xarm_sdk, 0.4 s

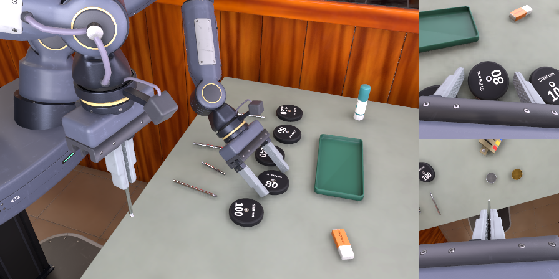R 459 -71 252, 0 0 -100, -7 -100 0, 5. L 558 261 17, 76 -10 -64, -13 -99 0, 83. Camera 765 -372 628, -39 69 -61, 88 48 -2
right.set_servo_cartesian([459.1, -71.1, 252.4, 179.8, 0.3, -3.9])
right.set_gripper_position(35)
left.set_servo_cartesian([558.3, 261.5, 17.0, 179.9, -49.9, -7.3])
left.set_gripper_position(641)

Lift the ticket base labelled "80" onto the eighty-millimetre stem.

right.set_servo_cartesian([459.6, -71.1, 252.8, 179.8, 0.3, -3.4])
right.set_gripper_position(0)
left.set_servo_cartesian([558.3, 261.5, 17.4, 179.9, -49.8, -7.2])
left.set_gripper_position(458)
